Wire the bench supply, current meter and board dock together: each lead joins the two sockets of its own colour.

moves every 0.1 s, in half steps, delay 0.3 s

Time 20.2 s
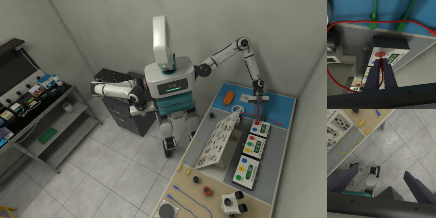C547 R439712413500600500401500484128e374657449 L620786455489569429599500485011e602682544

hold
hold
L501514504
L501522504504500499500
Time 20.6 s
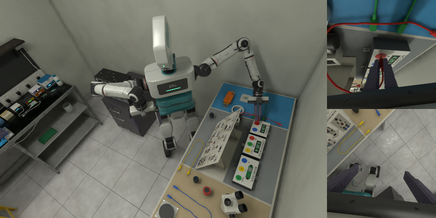C547 R439712413500600500401500484128e374657449 L620787455490569429599500485011e603683544

L504528505506498498500
L505530507508498499500
L505530509
L505526507
L502514506504500499500
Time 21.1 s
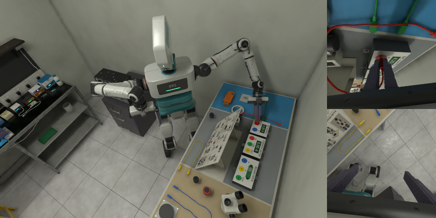C547 R438712414500600500401500484128e374657449 L620789455490569429599499485011e603684544

L501508502502500499500
L500502500502500499500
L500498500500500500500
hold
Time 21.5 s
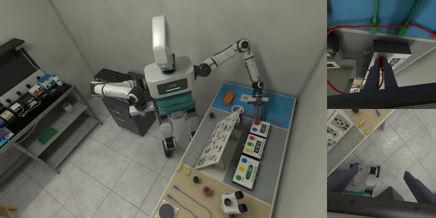C547 R438712413500600500401500484128e374657449 L620790455489570429599500485011e603685544

L500496500
hold
hold
L500496500499500498520
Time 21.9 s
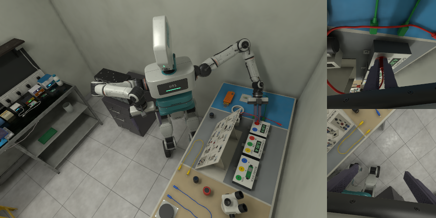C547 R439712413500600500401500484128e374657449 L620790455489569429599500485011e603685544

hold
hold
hold
L500502500
